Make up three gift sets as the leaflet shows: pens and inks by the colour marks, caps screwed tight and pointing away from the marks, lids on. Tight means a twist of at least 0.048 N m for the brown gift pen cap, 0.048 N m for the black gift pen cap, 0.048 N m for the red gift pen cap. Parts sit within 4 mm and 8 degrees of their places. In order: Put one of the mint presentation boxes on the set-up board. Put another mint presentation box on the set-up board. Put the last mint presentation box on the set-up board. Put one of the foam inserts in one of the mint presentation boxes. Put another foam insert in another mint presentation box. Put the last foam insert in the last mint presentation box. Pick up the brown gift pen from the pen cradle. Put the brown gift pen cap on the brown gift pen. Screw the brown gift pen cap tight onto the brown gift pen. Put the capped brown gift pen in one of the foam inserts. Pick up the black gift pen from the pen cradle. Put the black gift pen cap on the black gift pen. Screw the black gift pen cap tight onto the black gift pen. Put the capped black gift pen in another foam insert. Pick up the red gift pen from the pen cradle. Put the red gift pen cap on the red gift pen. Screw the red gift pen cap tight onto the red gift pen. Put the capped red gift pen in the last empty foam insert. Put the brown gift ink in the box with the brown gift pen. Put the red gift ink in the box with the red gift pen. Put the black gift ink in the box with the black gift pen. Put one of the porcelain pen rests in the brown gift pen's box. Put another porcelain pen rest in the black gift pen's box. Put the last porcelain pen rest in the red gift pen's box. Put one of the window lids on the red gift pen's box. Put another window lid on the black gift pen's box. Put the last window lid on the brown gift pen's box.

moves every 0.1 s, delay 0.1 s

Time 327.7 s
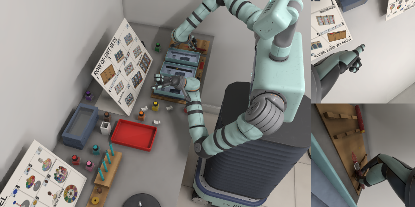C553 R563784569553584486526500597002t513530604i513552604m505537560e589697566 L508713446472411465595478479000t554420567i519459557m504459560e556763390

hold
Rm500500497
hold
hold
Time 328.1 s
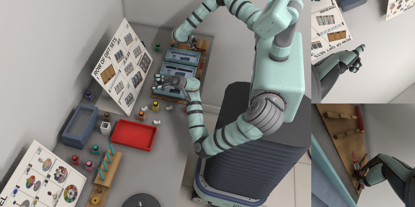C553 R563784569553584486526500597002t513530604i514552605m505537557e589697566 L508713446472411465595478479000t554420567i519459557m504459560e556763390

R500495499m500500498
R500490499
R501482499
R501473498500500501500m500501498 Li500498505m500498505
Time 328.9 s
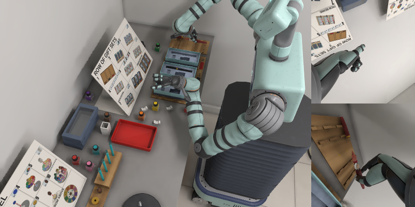C553 R561767568549586486523502597002t513530604i514552605m505538553e594687568 L508712446471410466595478478000t554420567i519457563m504458565e556763390

R468483484496485517500 L493494502495507499500
R463487481495482519500 L493494503494508498500m500490511
R462488480495480520500 L493494502495507498500i500495504
R464487480496478519500 L493493502495507498500
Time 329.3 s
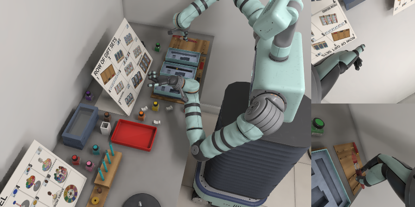C553 R545760561528596490497511599002t513530604i514552605m505538553e597684569 L505711448466409476592474470000t554420567i519449577m504447583e552761386

R465485479497477518500 L494494502495507499500
R466484478498476517500 L495494502495506499500i500499501
R468482477500475517500 L494494502496506498500
R469481476501475516500 L494494502496506498500
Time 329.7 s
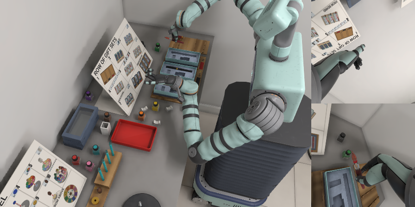C553 R529754553505600493460509591002t513530604i514552605m505538553e598685569 L502708450462408486588469464000t554420567i519446580m504444585e548758381

R471481475501474515500 L495495502496506499500
R473480475502474515500 L495495501495506499500
R475479474503474514500 L495494501496506499500
R477479473504474513500 L495494502496506499500
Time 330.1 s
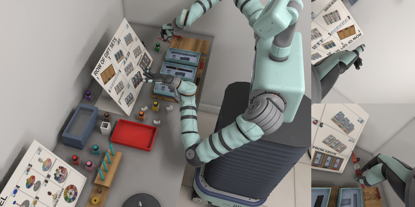C553 R514745541484599494425492565002t513530604i514552605m505538553e599687570 L498706452459409497583465457000t554420567i519446580m504444585e544753376

R480479472505473513500 L495495502496505499500
R482479471506473513500 L495495501496505499500
R484479471506474512500 L495495501496505499500
R485479471507474512500e497499499 L495495501496505499500
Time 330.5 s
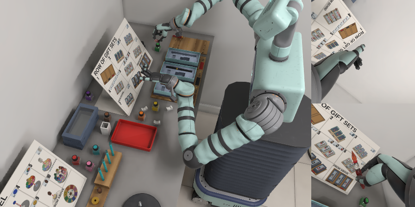C553 R504736529469595494409472530002t513530604i514552605m505538553e598688570 L496705453458409506579460453000t554420567i519446580m504444585e541749372

R487480471508474512500 L495495501496505498500
R490480471509474511500 L495495502496505498500
R492481471509474511500 L496494502497505499500
R493482470509474511500 L496494501497505499500
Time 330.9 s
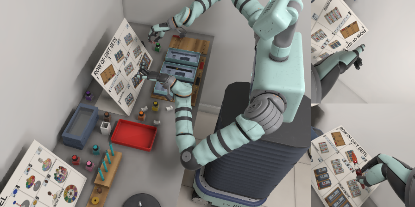C553 R499728518458590492410457494002t513530604i514552605m505538553e597687569 L493703455457411513575456450000t554420567i519446580m504444585e539746369

R495483470510474511500 L495495501496505499500
R497483471511475511500 L495495502496505499500
R499484472511475510500 L496495502496506499500
R500485472511475510500 L496494501496506499500
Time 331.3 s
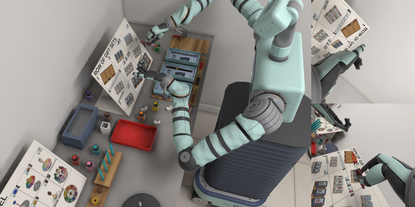C553 R496720504447584488431448449002t513530604i514552605m505538553e593682566 L491702456457413523569452446000t554420567i519446580m504444585e536739365

R501486473511475510500 L495495501496505499500
R503487474511475510500 L495495502497505499500
R504487475512475510500e487456473 L496495502497505499500
R506489477513476510500e487463472 L496495502496505499500
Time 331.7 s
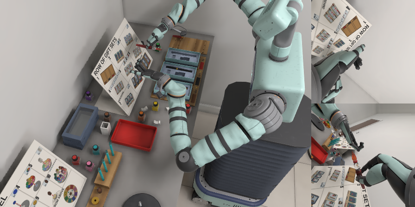C553 R496715494440578481460450423002t513530604i514552605m505538553e589671561 L488700457458414529565449444000t554420567i519446580m504444585e534735363

R507490478513476509500e487471473 L495495502496505499500
R507490478513476508500 L495495502496505499500
R508492479513475508500 L495494502496505499500
R508493481513475508500 L495494502496505499500
